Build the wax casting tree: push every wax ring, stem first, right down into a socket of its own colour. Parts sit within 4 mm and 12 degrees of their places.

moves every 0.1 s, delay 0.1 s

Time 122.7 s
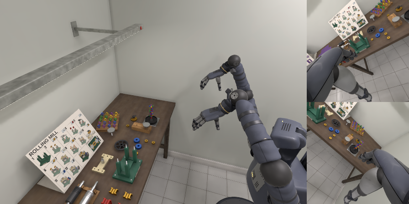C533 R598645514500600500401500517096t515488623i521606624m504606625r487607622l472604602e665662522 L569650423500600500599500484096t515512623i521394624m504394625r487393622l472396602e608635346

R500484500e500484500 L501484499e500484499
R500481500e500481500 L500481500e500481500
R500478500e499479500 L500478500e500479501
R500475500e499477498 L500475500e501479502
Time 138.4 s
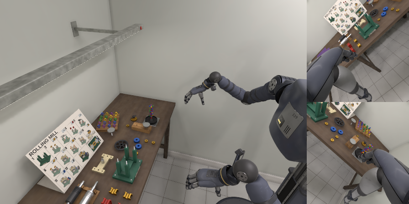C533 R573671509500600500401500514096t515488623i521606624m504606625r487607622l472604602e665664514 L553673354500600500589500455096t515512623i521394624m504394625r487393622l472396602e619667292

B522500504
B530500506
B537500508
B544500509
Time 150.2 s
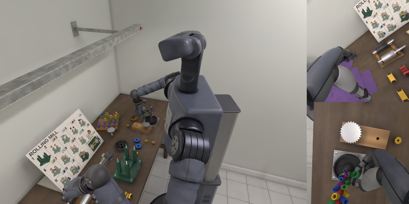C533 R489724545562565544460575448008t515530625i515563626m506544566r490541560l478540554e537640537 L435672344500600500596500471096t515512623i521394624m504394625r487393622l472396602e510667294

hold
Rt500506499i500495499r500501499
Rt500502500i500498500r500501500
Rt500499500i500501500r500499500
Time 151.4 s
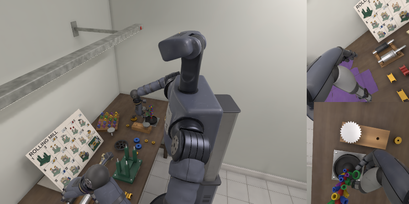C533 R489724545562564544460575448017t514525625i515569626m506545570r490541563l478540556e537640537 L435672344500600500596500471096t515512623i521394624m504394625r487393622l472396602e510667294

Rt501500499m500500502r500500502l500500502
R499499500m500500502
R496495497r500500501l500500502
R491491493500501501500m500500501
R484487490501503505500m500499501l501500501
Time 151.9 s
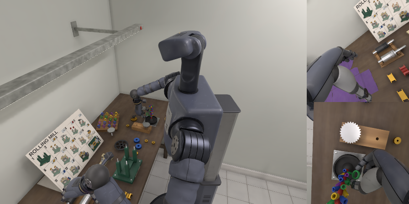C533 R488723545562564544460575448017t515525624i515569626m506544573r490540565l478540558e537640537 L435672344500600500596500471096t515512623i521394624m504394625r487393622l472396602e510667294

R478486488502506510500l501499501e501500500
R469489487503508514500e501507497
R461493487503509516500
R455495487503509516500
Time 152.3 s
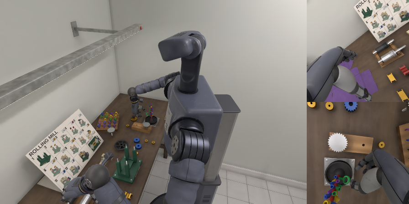C533 R479718540557571542446570453016t515525624i515569626m507544574r490540566l479539560e537641537 L435673344500600500596500471096t515512623i521394624m504394625r487393622l472396602e510667294

R453498488502509515500
R451499489502508514500
R450500490503507513500
R449502491503507513500
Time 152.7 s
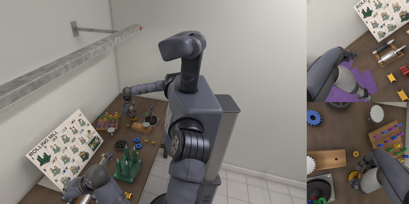C533 R458717535545581538426557465016t515525624i515569626m507544574r490540566l479539560e530649533 L435672344500600500596500471096t515512623i521394624m504394625r487393622l472396602e510667294

R448503491502506512500
R448503491502506510500
R448504491502505510500
R448505492502504509500
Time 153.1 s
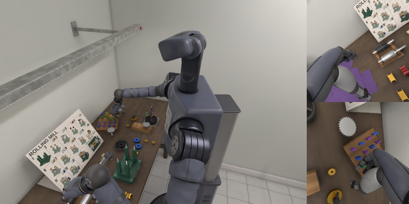C533 R434718531534587537414545475016t515525624i515569626m507544574r490540566l479539560e516659525 L435672344500600500596500471096t515512623i521394624m504394625r487393622l472396602e510667294

R449505492502504508500
R449505491501504508500
R450506491501504507500
R455507492502503506500
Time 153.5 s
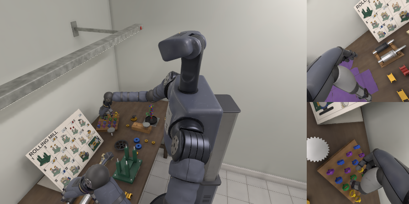C533 R411720527526590536408534482016t515525624i515569626m507544574r490540566l479539560e499663515 L435672344500600500596500471096t515512623i521394624m504394625r487393622l472396602e510667294

R461507492502502506500
R471507495501502505500
R482507498501502504500
R492505499
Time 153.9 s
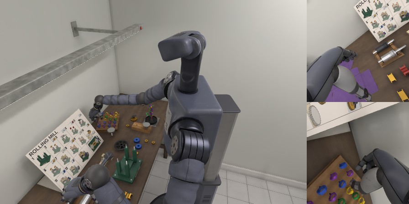C533 R393722524521591537405527486016t515525624i515569626m507544574r490540566l479539560e485662505 L434673344500600500596500471096t515512623i521394624m504394625r487393622l472396602e510667294

hold
hold
hold
hold
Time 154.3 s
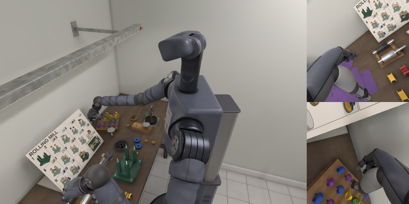C533 R391724524519591537404525487016t515525624i515569626m507544574r490540566l479539560e483661503 L435672344500600500596500471096t515512623i521394624m504394625r487393622l472396602e510667294

hold
R502509504
R504517507
R504519508
R503516507
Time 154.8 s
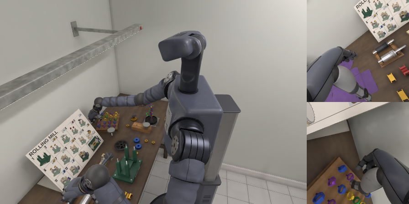C533 R392727525519591537404526487016t515525624i515569626m507544574r490540566l479539560e483662503 L435673344500600500596500471096t515512623i521394624m504394625r487393622l472396602e510667294

R502511505
R502507503
R501503501499500500500
hold
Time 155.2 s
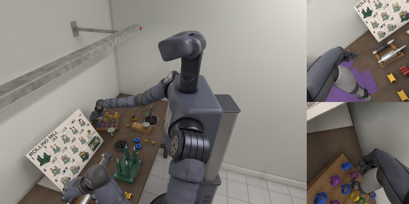C533 R393733528519591537404526487016t515525624i515569626m507544574r490540566l479539560e482662502 L435673344500600500596500471096t515512623i521394624m504394625r487393622l472396602e510667294

hold
hold
Rt500504500i500493499
hold
Ri500493500
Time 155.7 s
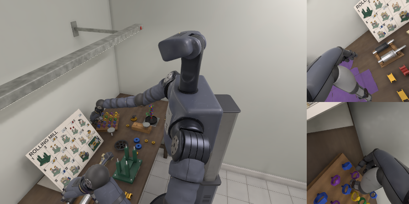C533 R393733528519591536404525487013t515527624i515565626m507544574r490540566l479539560e482662502 L435673344500600500596500471096t515512623i521394624m504394625r487393622l472396602e510667294

Rt500503500i501495500
Rt500502500i501497499
Rt500505499i501496498m500500497r500500497l500500498
R501496500
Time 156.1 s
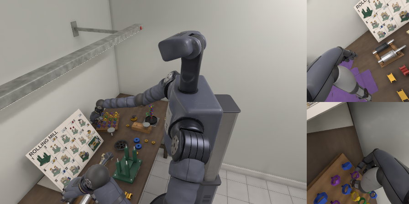C533 R393733528519591536404525487010t515528624i516562625m507544574r490540566l479539560e482662502 L435673344500600500596500471096t515512623i521394624m504394625r487393622l472396602e510667294

R501490500t500508499i500494499m500500497r500500497l501500497
R502483502500501500500m500500497r500500497
R505476505498502499500t501506499m500500497l501500498
R511475510496503498500m500500497r500501497l500500498
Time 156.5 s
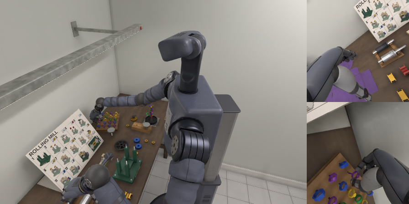C533 R394728528520591536404526488009t515529625i515562626m507544570r490540562l479539556e484662503 L435673344500600500596500471096t515512623i521394624m504394625r487393622l472396602e510667294

R518479516495503498500
R525484519495504498500
R529487520495504498500m500500499l500501499
R533490521494504497500
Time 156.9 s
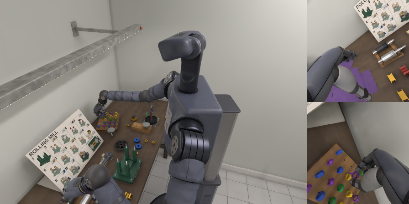C533 R403719535524593528404527491009t516529625i515562626m507544567r490541560l479539555e491661511 L435673344500600500596500471096t515512623i521394624m504394625r487393622l472396602e510667294

R535491521494504497500
R538493521494504497500
R542495521493505497500
R546496520493505497500
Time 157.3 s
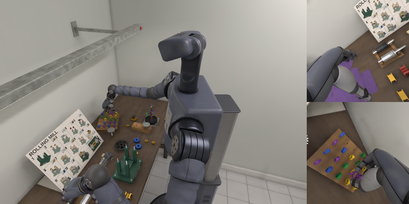C533 R419716543529594519405530494009t516529625i515562626m507544567r490541559l479540554e503660520 L434673344500600500596500471096t515512623i521394624m504394625r487393622l472396602e510667294

R549498518492505497500
R551500515492506497500
R551502513492506496500
R552504511491506496500
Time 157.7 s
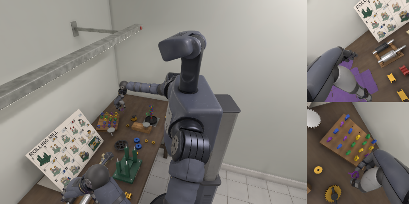C533 R441715550533594505406533498009t516529625i515562626m507544567r490541559l479540554e521656528 L435672345500600500596500471096t515512623i521394624m504394625r487393622l472396602e510667294

R552505509491507496500
R553506508490507495500
R553506507489507495500
R553506507489508495500
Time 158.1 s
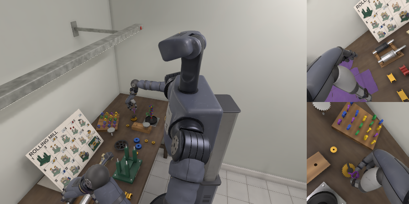C533 R464717553538591488408539502009t516529625i515562626m507544567r490541559l479540554e538654530 L435672344500600500596500471096t515512623i521394624m504394625r487393622l472396602e510667294

R553506509489509495500
R549505510488509494500
R543503512487509494500
R534502512488508495500
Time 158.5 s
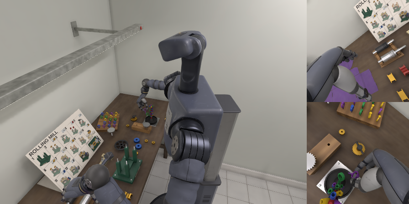C533 R486719556542585467412546507009t516529625i515562626m507544567r490541559l479540554e550653528 L435672344500600500596500471096t515512623i521394624m504394625r487393622l472396602e510667294

R525502510489507495500
R515502506493505496500
R506501502497502498500
hold
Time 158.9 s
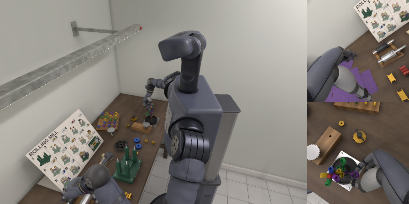C533 R495720559542577452415552509009t516529625i515562626m507544567r490541559l479540554e550652528 L435672345500600500596500471096t515512623i521394624m504394625r487393622l472396602e510667294

hold
hold
R500502499499501501500
R500504498498502502500
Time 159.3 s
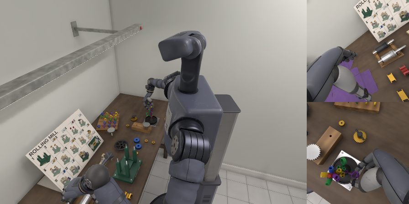C533 R495720559542576451415552508009t516529625i515562626m507544567r490541559l479540554e550652529 L435673344500600500596500471096t515512623i521394624m504394625r487393622l472396602e510667294

R500504496
R500504495
R501505495
R501505495
